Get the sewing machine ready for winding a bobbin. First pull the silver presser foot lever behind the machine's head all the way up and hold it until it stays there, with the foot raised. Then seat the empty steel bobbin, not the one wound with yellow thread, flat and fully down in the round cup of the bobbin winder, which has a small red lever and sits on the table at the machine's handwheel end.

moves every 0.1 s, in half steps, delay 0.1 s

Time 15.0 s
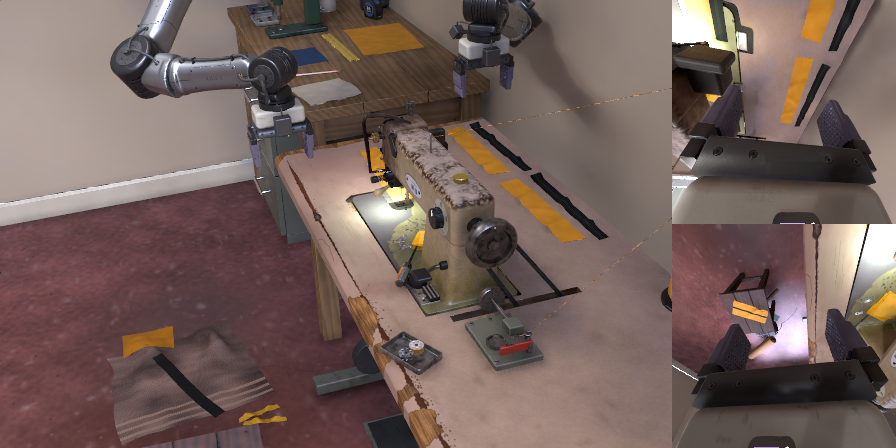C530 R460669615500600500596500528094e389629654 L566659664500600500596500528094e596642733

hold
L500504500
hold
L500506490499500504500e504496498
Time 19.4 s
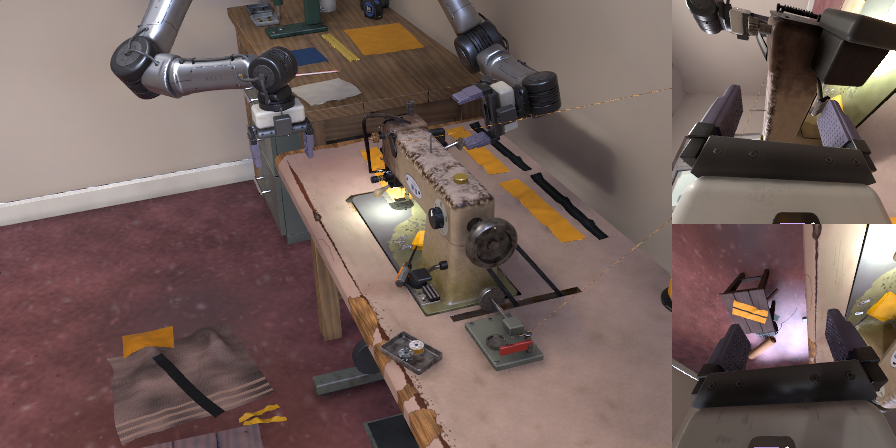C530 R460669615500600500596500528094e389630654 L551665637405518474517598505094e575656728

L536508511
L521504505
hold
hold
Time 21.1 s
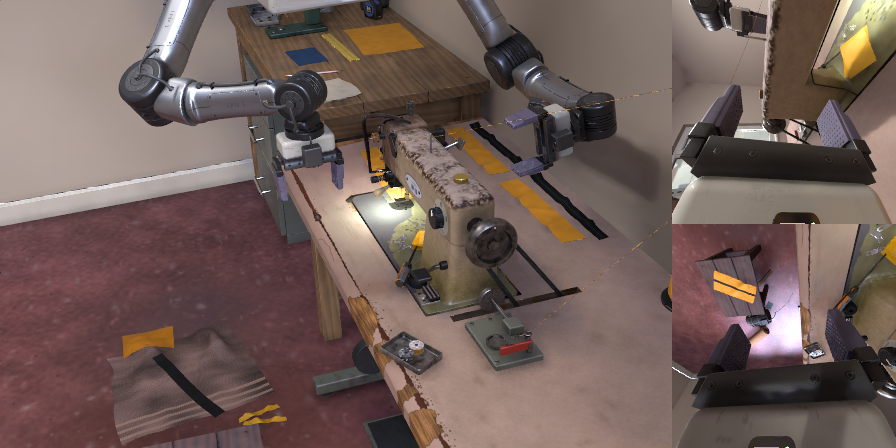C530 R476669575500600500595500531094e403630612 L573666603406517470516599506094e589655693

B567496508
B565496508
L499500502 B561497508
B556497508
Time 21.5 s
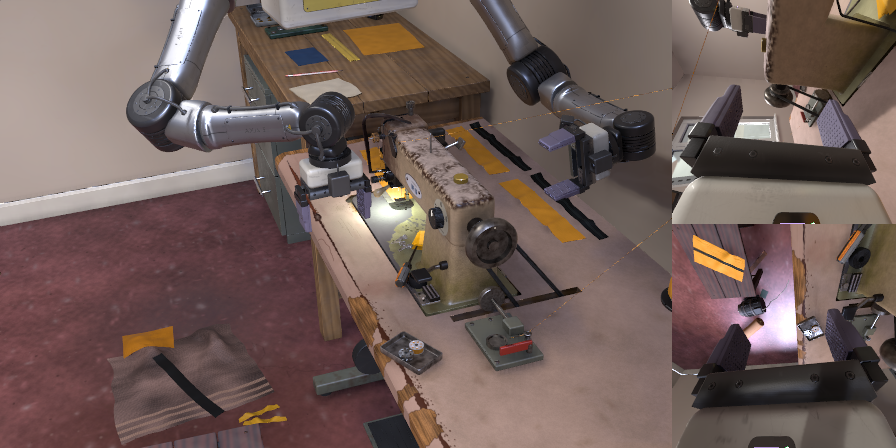C530 R487669547500600500594500533094e414630581 L583666576407517468516599506094e597655668

B550496507
B543496505
B535497504
B526498503
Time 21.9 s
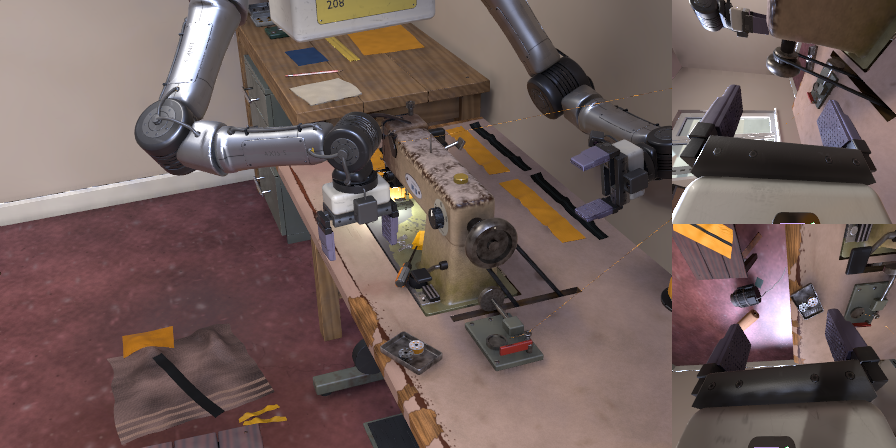C530 R496669525500600500594500535094e422630558 L592666556408517466516599506094e604655648

B516499502
hold
hold
hold
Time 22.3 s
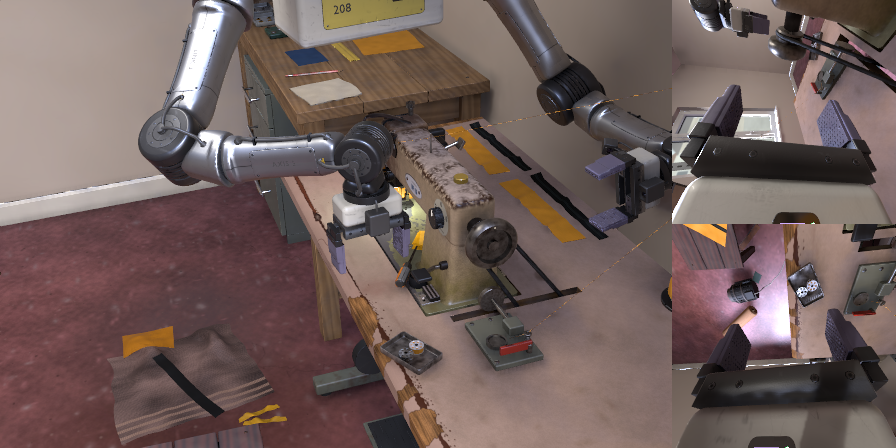C530 R500668517500600500593500536094e425630550 L595666549408517465516599506094e606655642

hold
hold
hold
hold
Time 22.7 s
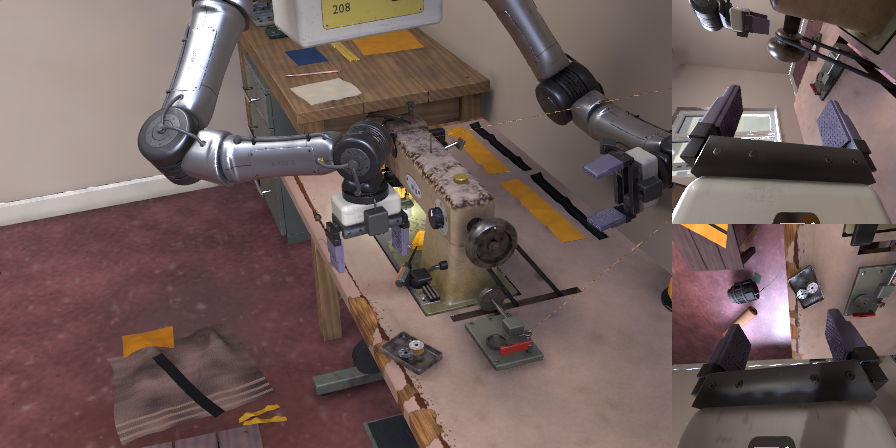C530 R499669518500600500593500536094e425630551 L594666550408517465516599506094e606655642

R503508500500486500497
R507516495500472500491
R511524493500458500500
R512528492500448500487
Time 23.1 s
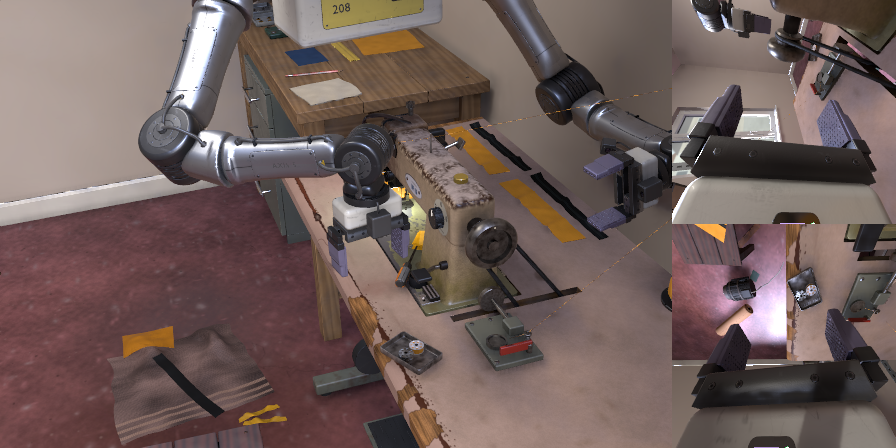C530 R500670518500600500589500545091e425630550 L594666550408517465516599506094e606655642

R512532492500440500500
R512534489500438500494
R513534490500438500500
R515534492500438500493
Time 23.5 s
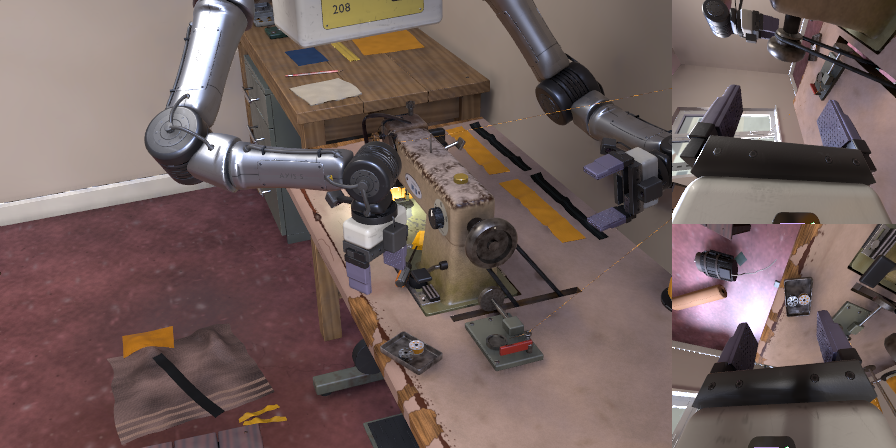C530 R503677516500600500562500578072e428629549 L594666550408517465516599506094e606655642

R514534493500438500500
R512534492500438500494
R512534489498438499500
R513534490498438499494
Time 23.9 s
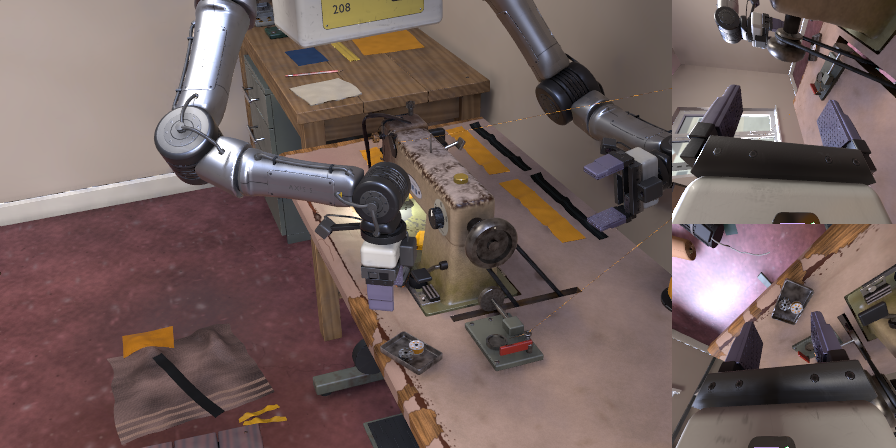C530 R506685514500600500520500598059e432629548 L594666550408517465516599506094e606655642

R513534490500438500500
R513534490500438500494
R512532492500440500500
R511530493500444500496
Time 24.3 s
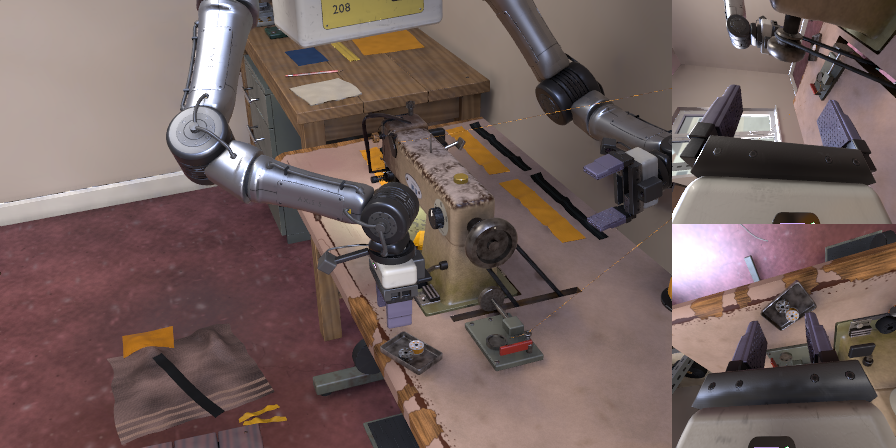C530 R508692512500600500474500596047e437629547 L594666550408517465516599506094e606655642

R511526493500452500500
R509522495500460500500
R507516495498468499500
R504512495500476500500
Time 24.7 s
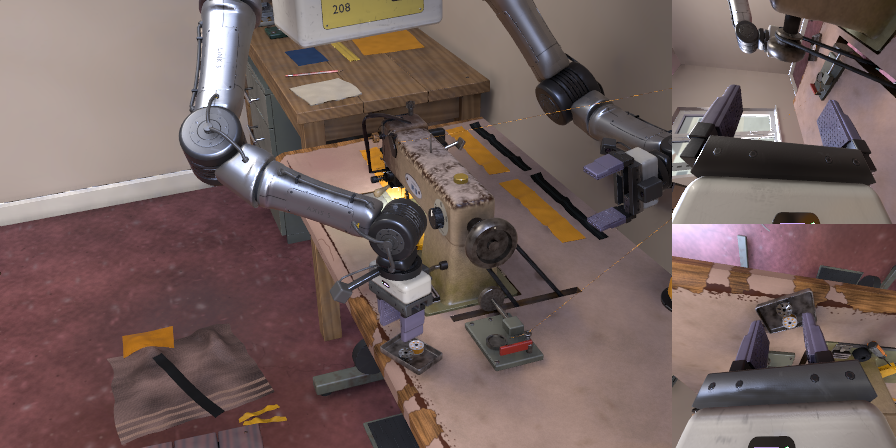C530 R511698510500600500441500580043e441629546 L594666550408517465516599506094e606655642

R503508497500488500500
R503502500500496500497
R500500500500500500497
R500500500500500500497
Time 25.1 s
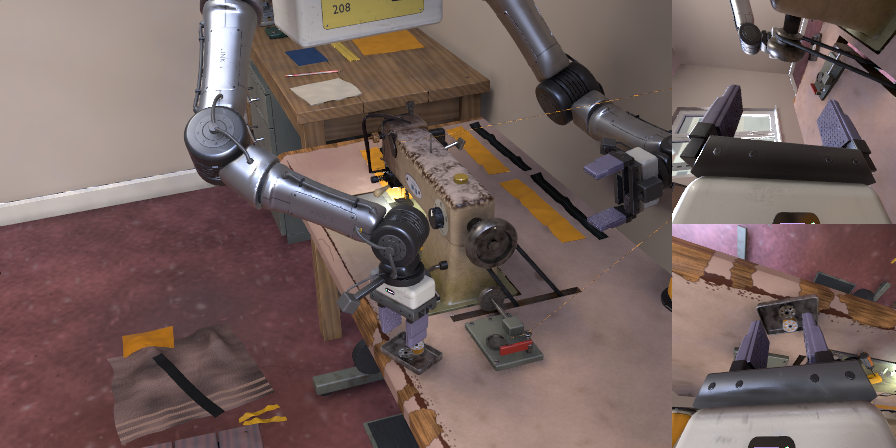C530 R511700510500600500432500573043e443629546 L594666550408517465516599506094e606655642

R500500500500500500497
hold
hold
hold
R499512502500500500493e501498498
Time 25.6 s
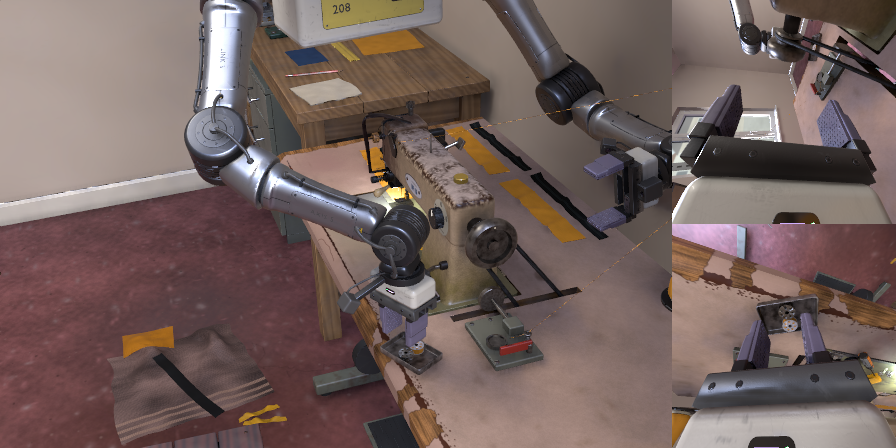C530 R512700510500600500432500573040e443629546 L594666550408517465516599506094e606655642

R497526503
R496536505
R496538505
R499532502
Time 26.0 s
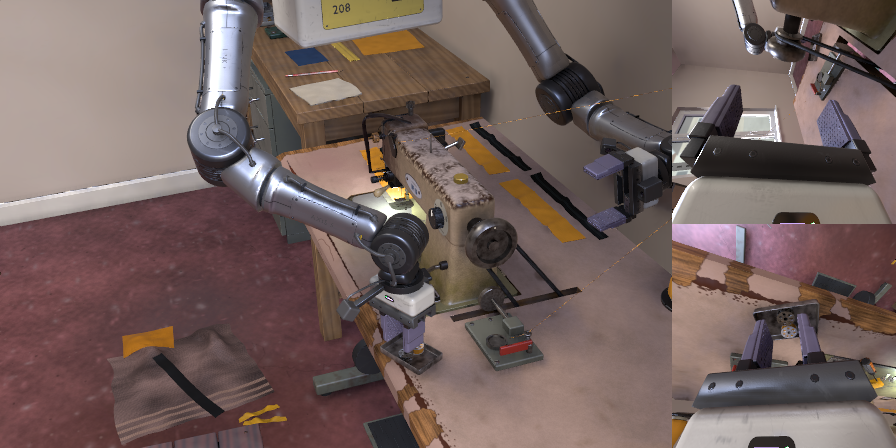C530 R511705510500600500432500573033e444630547 L594666550408517465516599506094e606655642

R500526500
R500520500
R500514500
R500508500
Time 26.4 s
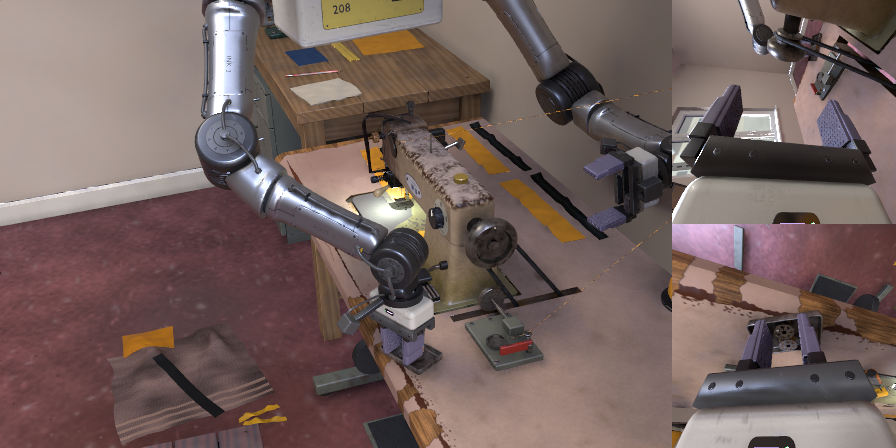C530 R511711511500600500432500573033e446633548 L594666550408517465516599506094e606655642

hold
R500502500500502500467
hold
R500502500500500500500
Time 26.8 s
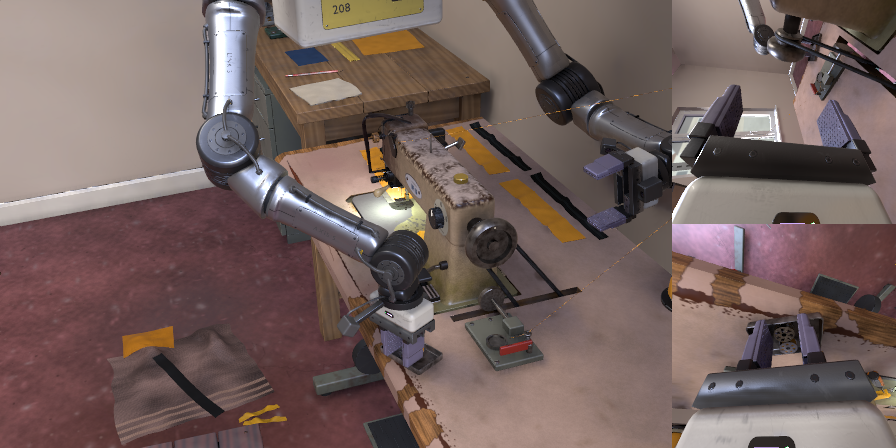C530 R511712510500600500432500574033e446633549 L594666550408517465516599506094e606655642

hold
hold
hold
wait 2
R501480498
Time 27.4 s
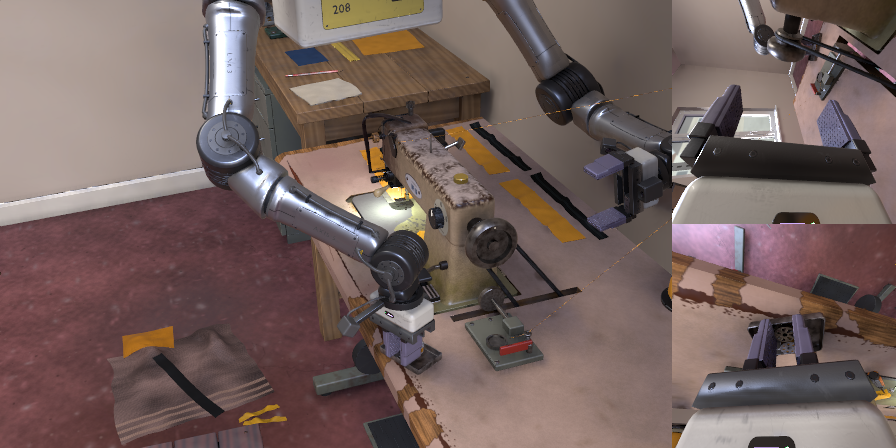C530 R511711510500600500432500573023e446633549 L594666550408517465516599506094e606655642

R507458495500502500500
R529446490500514500500
R555450494500526500500
R581460503500532500500
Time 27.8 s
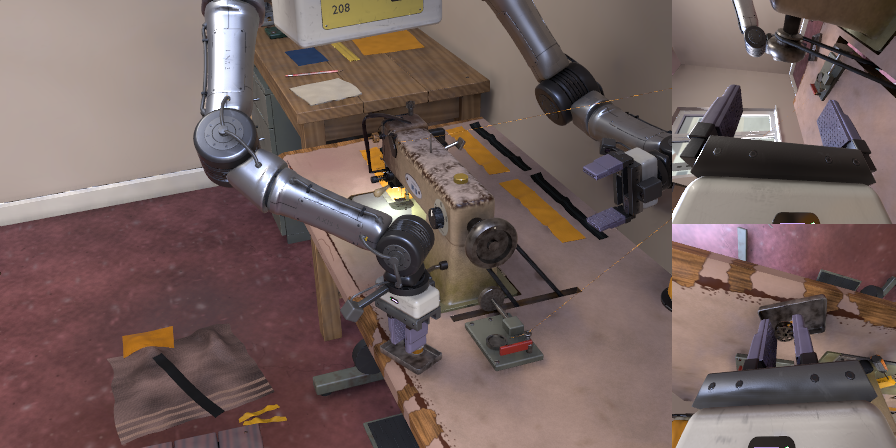C530 R515703509500600500437500578023e446631547 L594666550408517465516599506094e606655642

R593472507500534500500
R592484512500530500500
R587490515500526500500
R574496515500520500500
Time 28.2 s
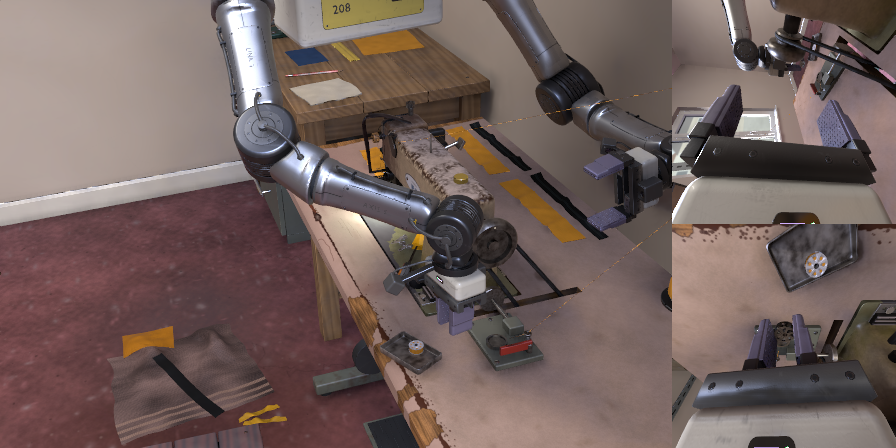C530 R534698511500600500457500590023e462630547 L594666550408517465516599506094e606655642

R562498513500516500500
R548498509500512500500
R533498507498510499500
R516500503
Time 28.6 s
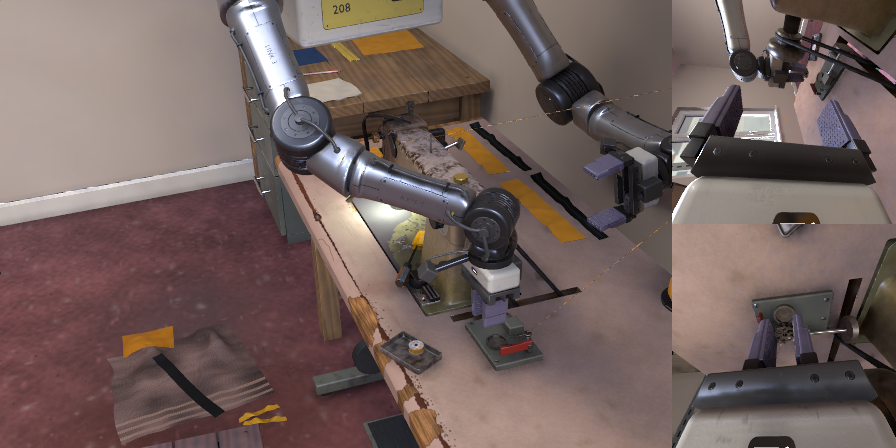C530 R547697513500600500468500595023e476629550 L594666550408517465516599506094e606655642

R504500501
hold
hold
R500514500
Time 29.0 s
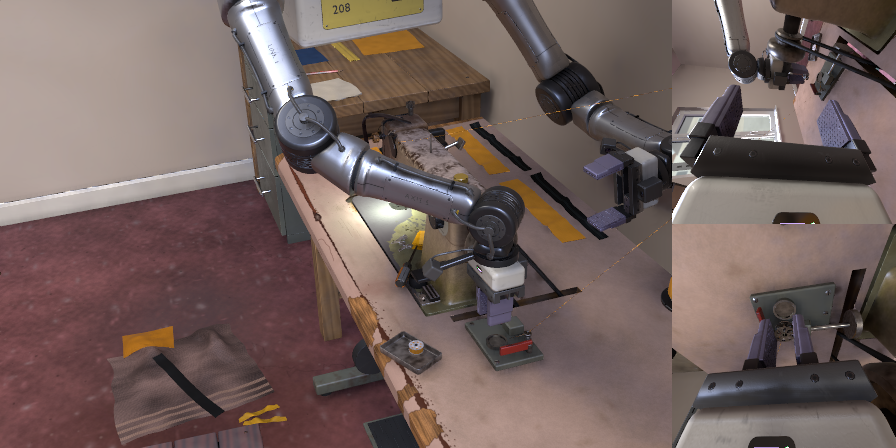C530 R548697514500600500470500595023e478629551 L594666550408517465516599506094e606655642

R500530500
R499538502
R502536501
R500530500
